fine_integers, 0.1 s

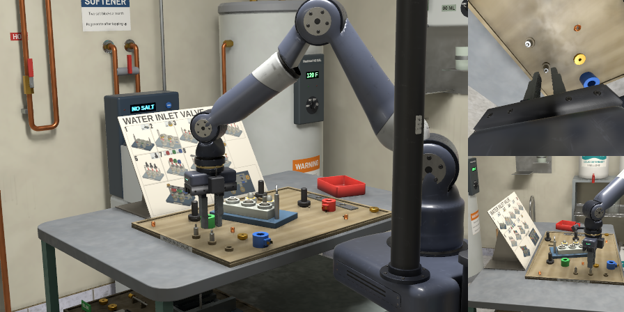R 379 354 63, 0 0 -100, 0 -100 0, 23. Base. Camera -988 910 501, 90 -40 -19, -41 -91 -2
37932,35406,6256,-31384,9,-22,2291,0,0,0

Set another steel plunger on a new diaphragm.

37936,35392,5879,-31373,8,-21,2291,6,3,0
